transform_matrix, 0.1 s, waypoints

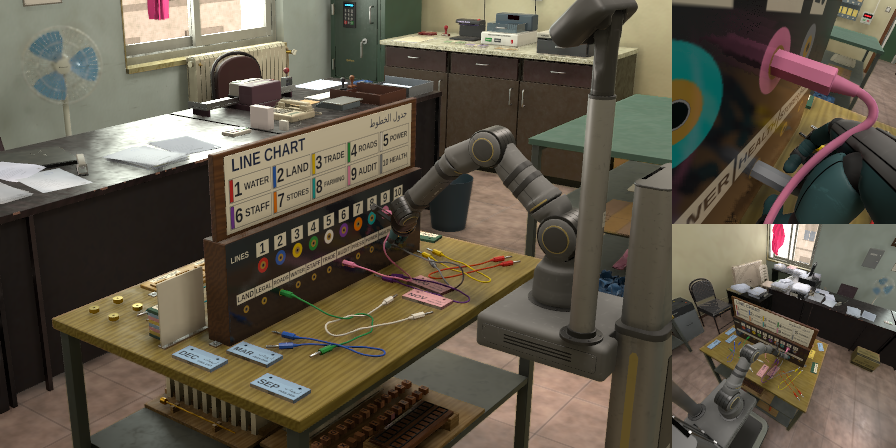R 609 -102 69, 51 2 -86, 4 -100 0, 14, tips 14 21 90, 14 58 91, 6 36 61. Base. Camera -739 1845 942, 59 -74 -32, -79 -62 -1
matrix: 0.859 0.041 0.511 0.609 0.036 -0.999 0.021 -0.102 0.511 0.000 -0.859 0.069; gripper: 0.014; thumb: 0.014 0.021 0.090; index: 0.014 0.058 0.091; middle: 0.006 0.036 0.061
base: 0.000 0.000 0.000

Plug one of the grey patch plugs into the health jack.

matrix: 0.866 0.044 0.498 0.597 0.040 -0.999 0.019 -0.103 0.499 0.003 -0.867 0.075; gripper: 0.019; thumb: 0.014 0.016 0.091; index: 0.014 0.061 0.091; middle: 0.006 0.037 0.063
base: 0.000 -0.001 0.000
